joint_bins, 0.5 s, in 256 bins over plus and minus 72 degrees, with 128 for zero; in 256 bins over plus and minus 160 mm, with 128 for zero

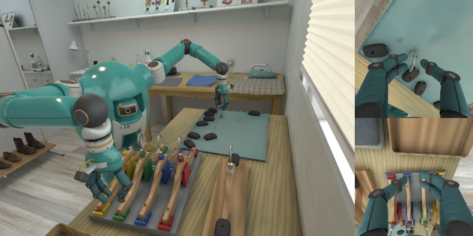R joints 105 74 -74 79 -80 93 0, 569 -345 174, 0 1 -100, -88 -47 0, 27, tips 0 -22 146, 12 21 147, -12 22 147. L joints 98 126 -99 115 -79 66 -17, 308 538 80, 0 1 -100, 91 -42 0, 26, tips 0 22 145, 12 -21 146, -12 -21 146. Torso joints 425. Base. Camera 1004 -512 563, -66 63 -40, 71 70 -7

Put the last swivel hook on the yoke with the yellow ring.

128 128 128 128 128 128 128 54 128 128 128 128 128 128 128 128 128 121 121 120 126 123 112 131 30 128 126 128 128 130 128 128 131 128 128 128 128 128
